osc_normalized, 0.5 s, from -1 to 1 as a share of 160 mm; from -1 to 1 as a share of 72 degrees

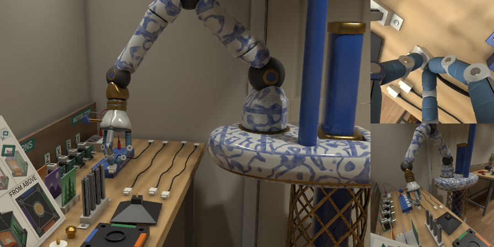R 492 191 82, -3 35 -94, 0 -94 -35, 8, tips 0 -21 147, 7 0 144, -8 1 144. Base. Camera 66 1374 510, 17 -95 -25, -98 -18 0

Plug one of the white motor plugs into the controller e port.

[0.052, -0.149, 0.327, -0.371, 0.058, 0.024, 1.00, 0.000, 0.000, 0.000, 0.000, 0.000, 0.000, 0.000, 0.000, 0.000, 0.000, 0.000, 0.000]
